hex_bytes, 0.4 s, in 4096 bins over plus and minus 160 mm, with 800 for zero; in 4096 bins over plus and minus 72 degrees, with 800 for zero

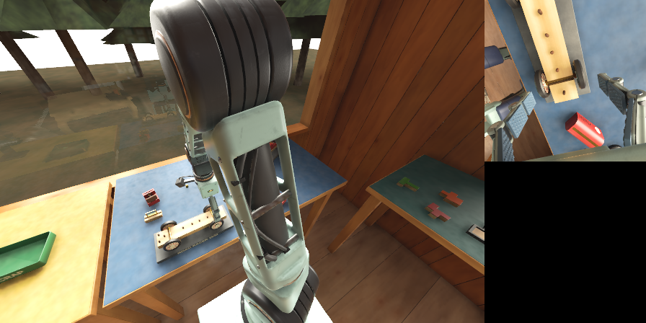R -125 565 380, 1 100 1, -47 -1 88, 112. Base. Camera 676, 0 65 76, 100 0 0

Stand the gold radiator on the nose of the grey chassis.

766C1A776802806775A11800800800
